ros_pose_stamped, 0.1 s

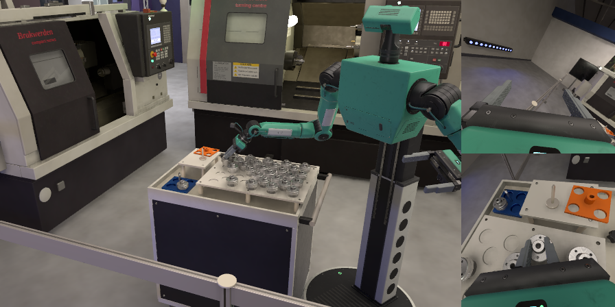R 386 -671 131, 58 -36 -73, -52 -85 0, 26. L 487 452 501, 90 -43 -7, -39 -87 31, 110. Base. Camera 1451 995 973, -50 -77 -39, -84 55 0
right_pose: {position: {x: 0.3862, y: -0.6712, z: 0.1305}, orientation: {x: 0.895, y: -0.251, z: 0.354, w: 0.101}}
right_gripper: {position: 0.0256}
left_pose: {position: {x: 0.4873, y: 0.4525, z: 0.5005}, orientation: {x: 0.730, y: -0.047, z: 0.633, w: 0.253}}
left_gripper: {position: 0.1100}
base: {forward: 0.0000, left: 0.0000, turn_left: 0.000}

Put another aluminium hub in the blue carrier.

right_pose: {position: {x: 0.4019, y: -0.6744, z: 0.1708}, orientation: {x: 0.896, y: -0.247, z: 0.354, w: 0.100}}
right_gripper: {position: 0.0000}
left_pose: {position: {x: 0.4871, y: 0.4529, z: 0.5005}, orientation: {x: 0.730, y: -0.047, z: 0.633, w: 0.253}}
